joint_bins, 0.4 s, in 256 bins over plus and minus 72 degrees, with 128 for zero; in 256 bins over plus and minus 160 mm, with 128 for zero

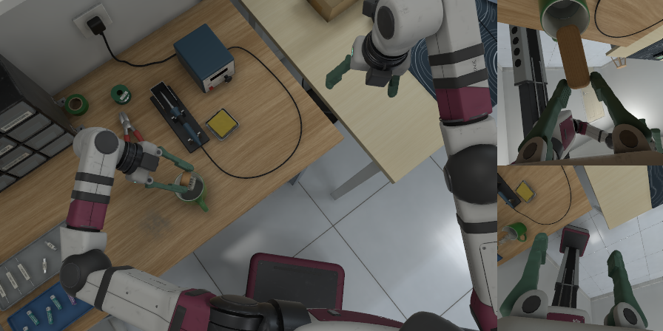R joints 106 1 16 -157 115 -153, 526 43 413, 0 0 -100, 0 -100 0, 100. L joints 6 72 89 124 -97 -89, 340 380 203, -8 -78 -62, 99 -11 0, 35. Torso joints 810. Camera 185 207 1089, 23 3 -97, 14 -99 0

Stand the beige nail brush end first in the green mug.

128 128 129 128 128 128 255 126 115 128 106 129 126 69 128
